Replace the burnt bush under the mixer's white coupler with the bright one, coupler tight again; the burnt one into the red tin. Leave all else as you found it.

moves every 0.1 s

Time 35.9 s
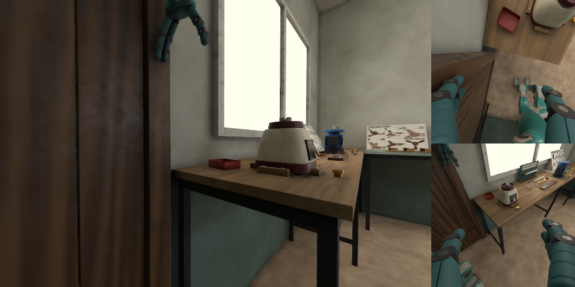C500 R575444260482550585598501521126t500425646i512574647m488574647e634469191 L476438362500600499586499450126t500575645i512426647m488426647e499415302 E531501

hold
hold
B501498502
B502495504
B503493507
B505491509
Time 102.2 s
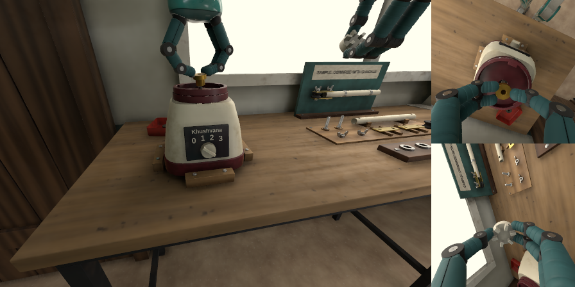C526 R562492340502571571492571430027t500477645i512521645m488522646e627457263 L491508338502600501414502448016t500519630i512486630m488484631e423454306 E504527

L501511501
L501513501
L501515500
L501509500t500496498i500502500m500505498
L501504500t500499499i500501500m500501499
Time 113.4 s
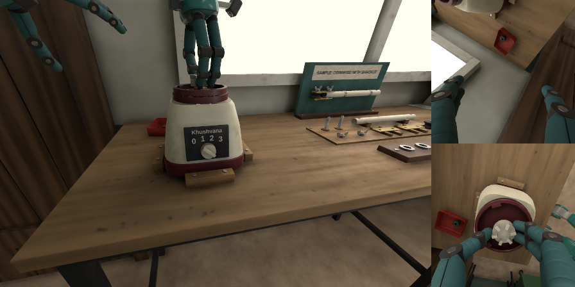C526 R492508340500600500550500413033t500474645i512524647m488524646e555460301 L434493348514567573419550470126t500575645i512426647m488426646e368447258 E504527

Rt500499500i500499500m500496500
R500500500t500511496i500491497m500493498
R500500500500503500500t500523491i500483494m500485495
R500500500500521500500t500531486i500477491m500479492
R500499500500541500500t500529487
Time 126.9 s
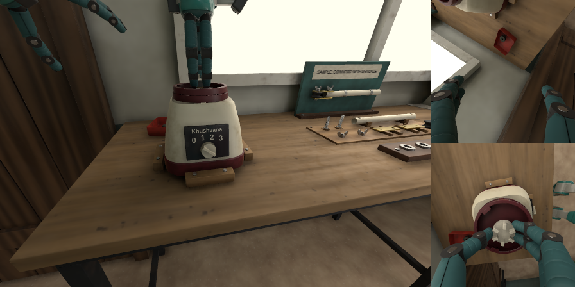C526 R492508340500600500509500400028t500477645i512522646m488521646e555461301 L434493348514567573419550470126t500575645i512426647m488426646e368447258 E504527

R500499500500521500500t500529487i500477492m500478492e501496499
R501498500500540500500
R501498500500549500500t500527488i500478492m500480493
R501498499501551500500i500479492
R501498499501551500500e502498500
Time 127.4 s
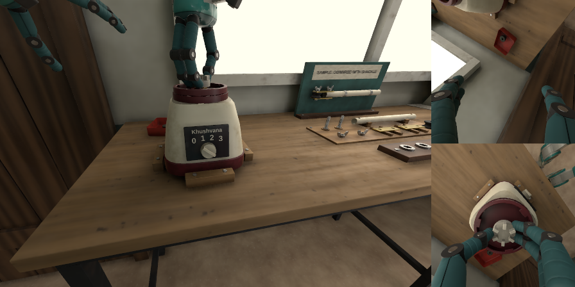C526 R492509340500600500443500418027t500477645i512522646m488521646e555461301 L434493348514567573419550470126t500575645i512426647m488426646e368447258 E504527

R500498499500551500500t500525489i500480493m500481493
R500498499500551500500
R500498499501551500500
R500498499501551500500m500482493e502498500
R500498499500551500500
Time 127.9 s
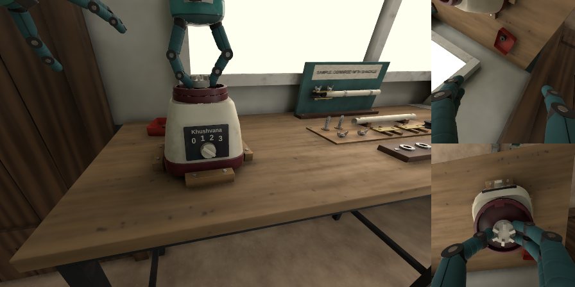C526 R492508340500600500400500500027t500477645i512522646m488521646e555460301 L434493348514567573419550470126t500575645i512426647m488426646e368447258 E504527

R500498499500551500500
R499498499500551500500
R499498499501551500500e499498500
R499498499501551500500
R499498499500551500500t500524490
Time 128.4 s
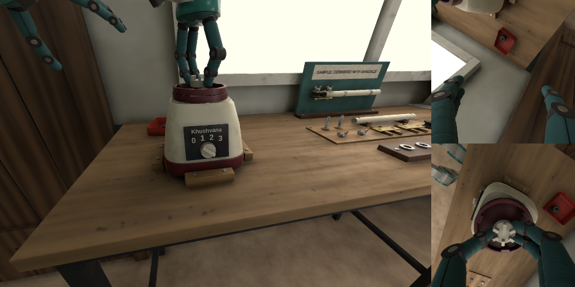C526 R492509339500600500442500582027t500477645i512522646m488521646e555461301 L434492348514567573419550470126t500575645i512426647m488426646e368447258 E504527

R499498500500551500500
R499498500500551500500e501498499
R499498500501551500500
R499498500501551500500
R499498500500551500500
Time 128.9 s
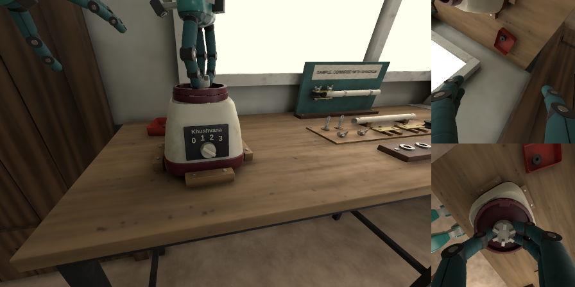C526 R492509339500600500534500594027t500477645i512522646m488521646e555461301 L434493348514567573419550470126t500575645i512426647m488426646e368447258 E504527

R499498500500551500500e498498500
R499498501500551500500
R499498501500551500500
R499498501501551500500t500518493i500485495m500486495
R500498501501552500500t500506498i500495499m500495499e501498500
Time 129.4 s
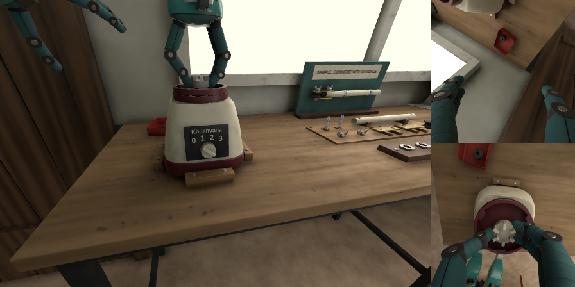C526 R492509339500600500597500526027t500477645i512522646m488521646e554462301 L434493348514567573419550470126t500575645i512426647m488426646e368447258 E504527

R500498501500548500500t500499500i500501500m500501500
R500499501500530500500t500498500i500502500m500502500
Rt500497500i500503500m500503500
Rt500496500i500503500m500503500
Ri500503500
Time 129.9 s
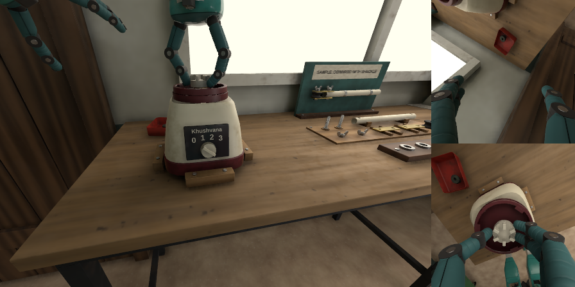C526 R492508340500600500598500480036t500473645i512526647m488525647e554462301 L434492348514567573419550470126t500575645i512426647m488426646e368447258 E504527

Rt500499500
R500500499500496500500t500499500i500502500m500502500
R500500499500477500500
R500500500500457500500m500502500
R500500500500448500500t500499500
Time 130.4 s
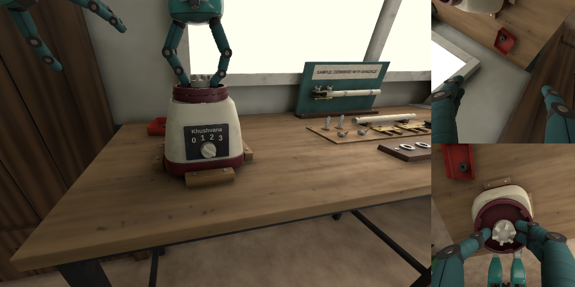C526 R492508340500600500599500513040t500471645i512528647m488528647e555462301 L434492348514567573419550470126t500575645i512426647m488426646e368447258 E504527

R500500499500447500500e501497500
R501500499500446500500
R501500500500446500500
R501501500500446499500
R500500500500446500500
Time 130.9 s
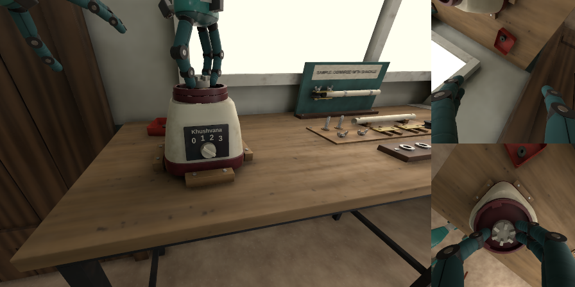C526 R492508339500600500541500591041t500470645i512528647m488529647e555462301 L434493348514567573419550470126t500575645i512426647m488426646e368447258 E504527

R500499500499446500500e500496500
R500500500500446500500
R500499500500446500500
R501500500500446500500
R501500501500446500500
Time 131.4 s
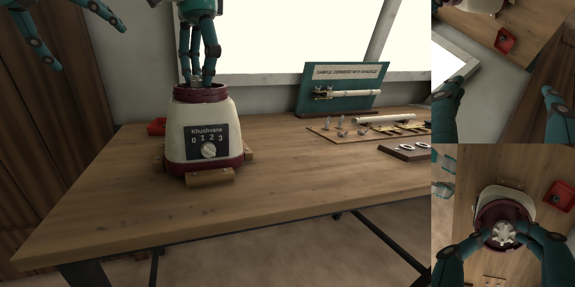C526 R492508339499600500444500583041t500470645i512528647m488529647e555461301 L434492348514567573419550470126t500575645i512426647m488426646e368447258 E504527

R500500501500446499500e500497499
R500500500500446499500
R500500500500446500500
R500500500499446500500
R500500501500446500500e500497500
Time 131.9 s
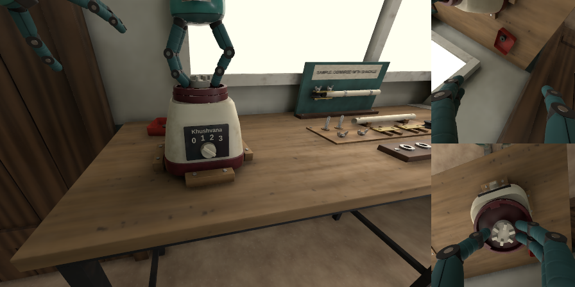C526 R492508340500600500400500495041t500470645i512528647m488529647e555461301 L434493348514567573419550470126t500575645i512426647m488426646e368447258 E504527

R500500501500446500500
R500499500500447500500
R499500500500446500500
R499500500500446500500t500503500i500496500m500495500
R500500500500446500500t500509500i500495500e500497500
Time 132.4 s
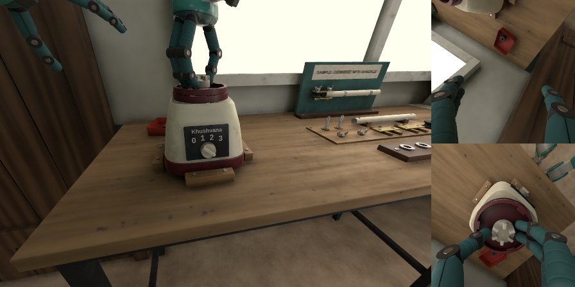C526 R492508340500600500452500412040t500471645i512528647m488528647e555461301 L434493348514567573419550470126t500575645i512426647m488426646e368447258 E504527

R500500500500450500500t500504500i500495500m500495500
R500500500500469500500i500495500m500495500
R499500500500489500500t500498500i500495500m500495500
Rt500512497i500492498m500492498
Rt500524491i500484494m500485494
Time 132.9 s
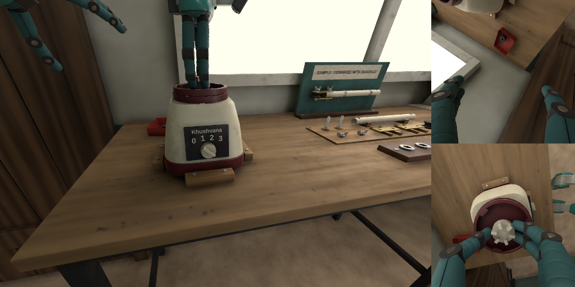C526 R492508340500600500498500400031t500474645i512523647m488522647e555460301 L434493348514567573419550470126t500575645i512426647m488426646e368447258 E504527

R500500501500504500500t500532486i500478491m500479491
R500499500500521500500t500528487i500479492m500481492
R501498500501540500500t500527488m500481493
R501498499501549500500t500525489i500480493m500482493e500498501
R501498499500551500500t500524490i500481493m500483494
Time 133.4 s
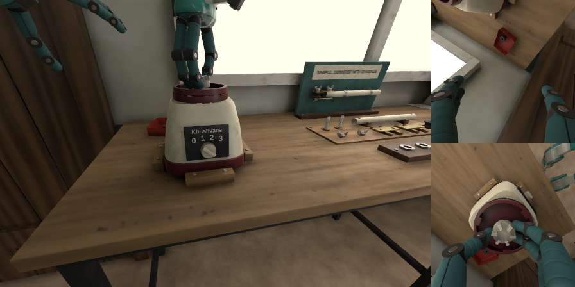C526 R492509340500600500450500413027t500477645i512522646m488521646e555460301 L434493348514567573419550470126t500575645i512426647m488426646e368447258 E504527

R500498499500551500500
R500498499501551500500i500482494
R500498499501551500500t500523490m500484494e501497500
R500498499500551500500
R500498499500551500500t500523491
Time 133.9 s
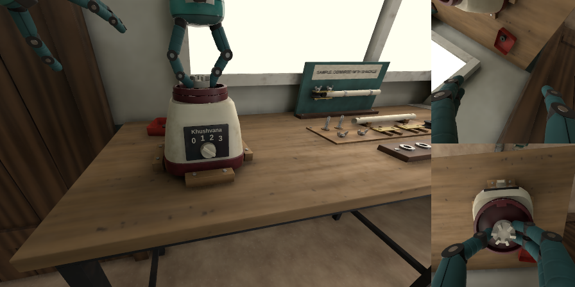C526 R492509340500600500400500492027t500477645i512522646m488521646e555461301 L434493348514567573419550470126t500575645i512426647m488426646e368447258 E504527

R500498499500551500500
R499498499500551500500e500498500
R499498499500551499500
R499498499501551499500
R499498499501552500500
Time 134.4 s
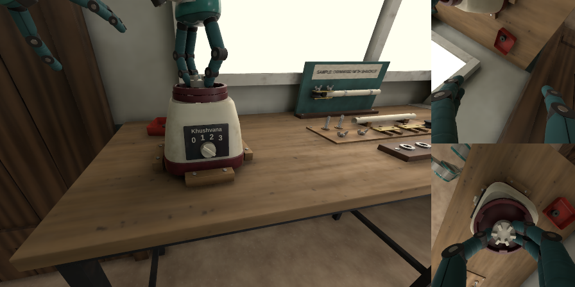C526 R492509339500600500436500577027t500477645i512522646m488521646e555461301 L434492348514567573419550470126t500575645i512426647m488426646e368447258 E504527

R499498499500552500500
R499498500500551500500t500522491i500483494m500485495e500497499
R499498500500551500500
R499498500500551500500
R499498500500551500500
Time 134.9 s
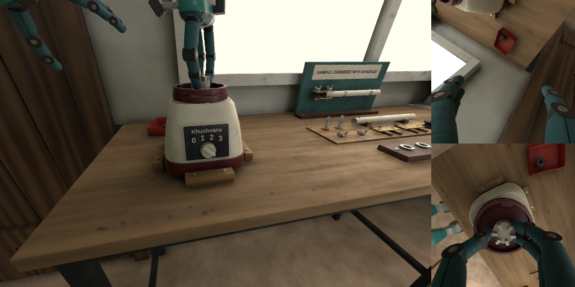C526 R492509339500600500528500596027t500477645i512522646m488521646e555461301 L434493348514567573419550470126t500575645i512426647m488426646e368447258 E504527

R499498500500551500500
R499498500500551500500e499498500
R499498501500550500500
R499498501501547500500
R499498501501543500500
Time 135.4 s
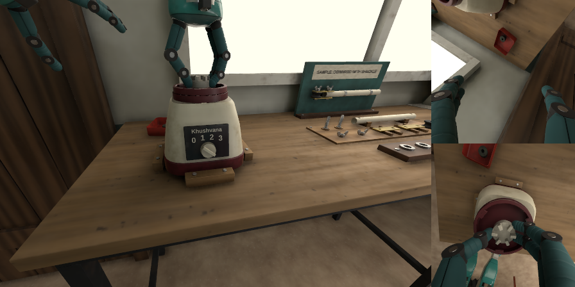C526 R492509339500600500594500535027t500477645i512522646m488521646e555462301 L434492348514567573419550470126t500575645i512426647m488426646e368447258 E504527

R500498501500537500500
R500498501500530501500e500497500
R500498501500524500500
R500498500500518500500
R500498500500510500500
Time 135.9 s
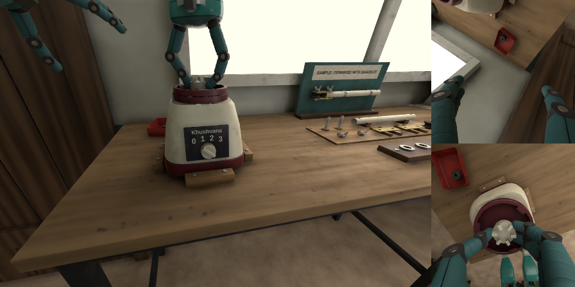C526 R492509339500600500599500483027t500477645i512522646m488521646e554462301 L434493348514567573419550470126t500575645i512426647m488426646e368447258 E504527

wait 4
R500497500
R500496500
hold
hold
Rt500511497i500492498m500492498
Rt500499500i500499500m500499500
Rt500499500i500501500m500501500
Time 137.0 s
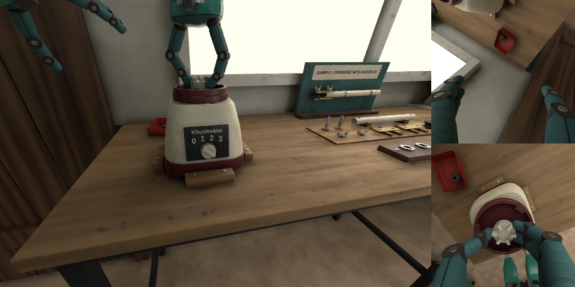C526 R492509339500600500598500481029t500476646i512523647m488522647e554462301 L434493348514567573419550470126t500575645i512426647m488426646e368447258 E504527

Rt500498499i500502499m500502499
R500499500t500497499i500503499m500503499
Rt500495499i500506499m500506499
Rt500495500i500505500m500506499
Rm500504500
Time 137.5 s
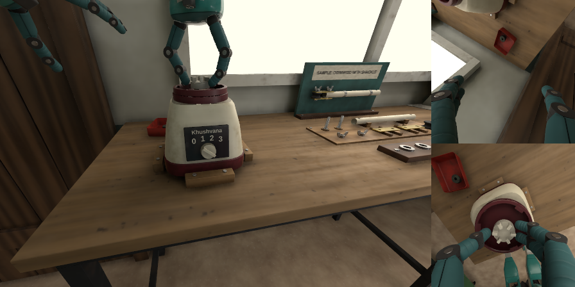C526 R492508340500600500598500480042t500470645i512529646m488529646e554462301 L434493348514567573419550470126t500575645i512426647m488426646e368447258 E504527

R500496500t500499501
R500488500
R500480500t500491500i500509500m500509500
R501475500t500483500i500518500m500517500
R506472500502499500500t500476500i500525500m500524500
